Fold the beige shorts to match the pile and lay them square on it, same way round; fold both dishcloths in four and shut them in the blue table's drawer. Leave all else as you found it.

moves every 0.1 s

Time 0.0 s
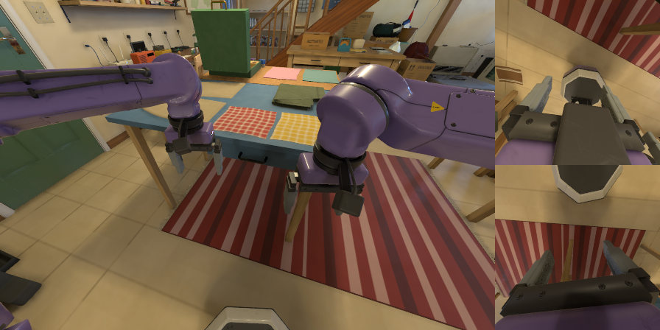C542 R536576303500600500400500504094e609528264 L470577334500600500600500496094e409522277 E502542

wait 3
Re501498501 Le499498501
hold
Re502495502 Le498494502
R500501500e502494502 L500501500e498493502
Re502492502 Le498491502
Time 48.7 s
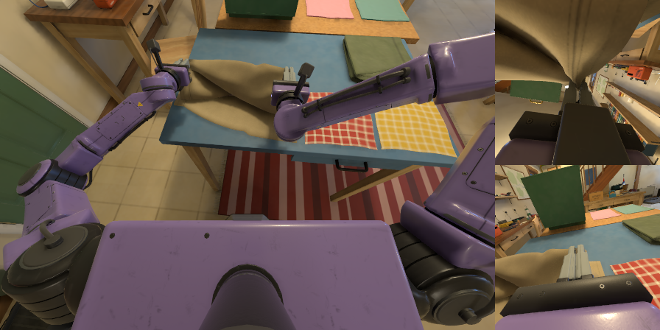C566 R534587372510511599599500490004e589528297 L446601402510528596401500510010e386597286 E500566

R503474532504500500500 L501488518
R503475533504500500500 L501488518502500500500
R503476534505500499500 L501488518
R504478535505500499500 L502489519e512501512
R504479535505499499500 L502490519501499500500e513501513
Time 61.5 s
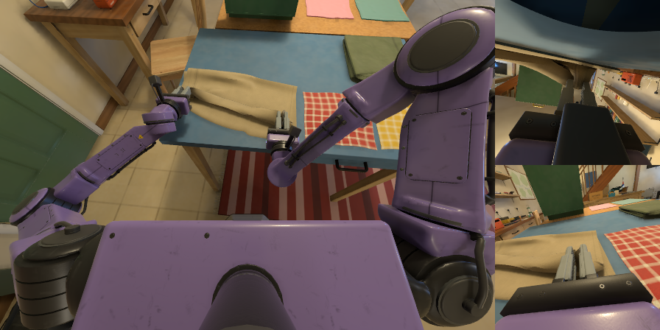C566 R531613351510507599600500490013e570539309 L443615383509531595400500510018e380604270 E500566

R499501495494500501504 L500500495499500500504e495491500
R498502494491500501500 L500500494498500500500e495490500
R498502492489500501500 L500500493498500500500e494489499
R498503491487500501500 L499500492497500501500e493488498
R498503490486500501500 L499500491e493488498
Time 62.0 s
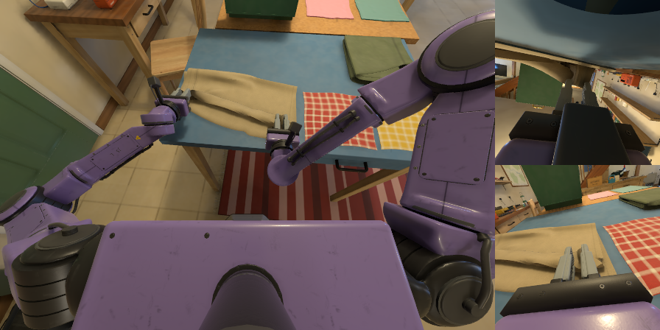C566 R531614348510521597599500490017e578539308 L443615380509533594400500510022e378600270 E500566

R498503489486500501500 L499501489497500500503e493487497
R498503488486500501504 L498500489497500500500e493487496
R498504487486499502500 L498500488497500500500e493487495
R498504487486499502504 L498500488497500500500e493487495
R498503487486500502500 L499500488497500500500e494487496
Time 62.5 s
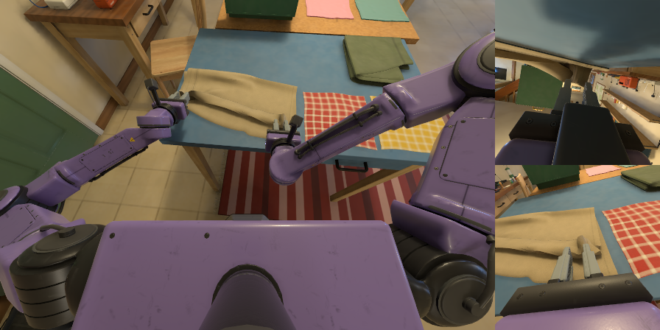C566 R530616343509541591600500490022e590541305 L442615375509537593400500510025e375594268 E500566

R498502487487500501500 L499500488497500501503e494487496
R498502487486500501500 L498500489497500501500e495487497
R498502488486500501507 L498501488496500501505
R499500490486500501500 L498499489495500500500
R499498491486500501506 L499497489494500500505
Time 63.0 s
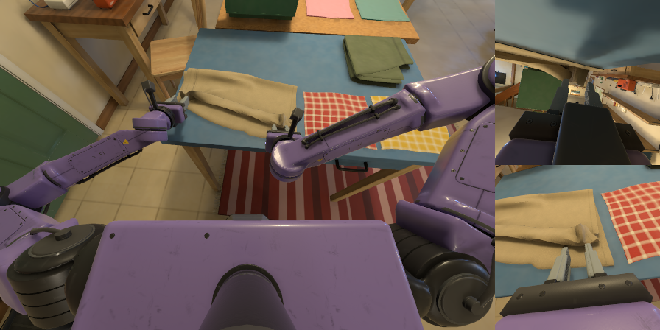C566 R529616338508558581599500490029e597543302 L442615370509542590400500510033e373589266 E500566

R499496491486500502500 L498495489494500500500
R498495491486500502505 L499493489494500501504
R499494491486500502500 L498491489494500501500
R499492492486500501506 L499489489494500501505
R499491492485500501500 L498489489494500500500
